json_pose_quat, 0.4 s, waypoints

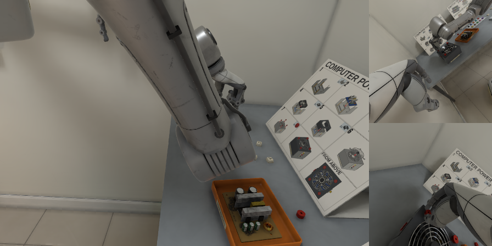R 619 -140 109, 3 -1 -100, 79 -61 3, 9, tips 16 38 134, 26 64 135, 7 62 135, -11 47 60. L 497 256 272, 0 0 -100, -56 83 0, 31, tips 13 -18 134, 16 -84 136, 7 -47 80, -11 -43 71. Base. Camera -1 -447 438, 69 52 -50, 63 -77 7
{"right": {"position": [0.619, -0.140, 0.109], "rotation": [0.012, 0.896, 0.444, 0.012], "gripper": 0.009, "thumb": [0.016, 0.038, 0.134], "index": [0.026, 0.064, 0.135], "middle": [0.007, 0.062, 0.135], "ring": [-0.011, 0.047, 0.060]}, "left": {"position": [0.497, 0.256, 0.272], "rotation": [0.001, 0.293, -0.956, 0.001], "gripper": 0.031, "thumb": [0.013, -0.018, 0.134], "index": [0.016, -0.084, 0.136], "middle": [0.007, -0.047, 0.080], "ring": [-0.011, -0.043, 0.071]}, "base": [0.000, 0.000, 0.000]}

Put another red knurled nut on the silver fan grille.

{"right": {"position": [0.620, -0.140, 0.110], "rotation": [0.022, 0.934, 0.357, 0.008], "gripper": 0.000, "thumb": [0.017, 0.049, 0.131], "index": [0.025, 0.059, 0.133], "middle": [0.007, 0.059, 0.133]}, "left": {"position": [0.497, 0.255, 0.272], "rotation": [0.001, 0.292, -0.956, 0.000], "ring": [-0.011, -0.044, 0.071]}, "base": [0.000, 0.000, 0.001]}
